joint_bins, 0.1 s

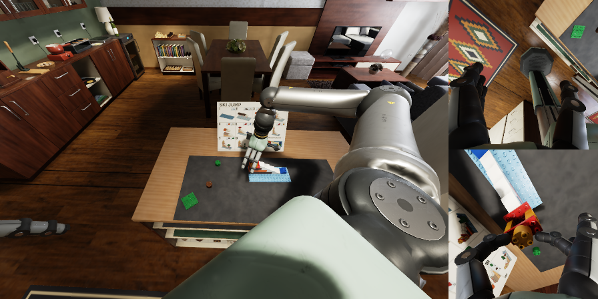R joints 94 76 -104 111 -79 -3 7, 434 -425 149, 1 2 -100, -47 89 1, 36, tips 0 -28 128, 23 93 137, 0 26 130, -23 89 140. L joints -10 134 41 137 -66 45 -102, 351 250 418, 0 -1 -100, 0 -100 1, 126, tips 0 76 145, 23 -74 147, 0 -74 147, -23 -74 147. Torso joints 818. Base. Head -33 48. Camera 120 -44 723, 56 -36 -74, -54 -84 0

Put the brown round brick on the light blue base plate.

131 129 131 130 123 130 129 85 128 126 128 128 132 125 128 130 128 128 131 126 128 128 128 128 128 128 128 255 128 128 128 128 128 128 128 128 128 128 128 128 128 128 128 128 128 128
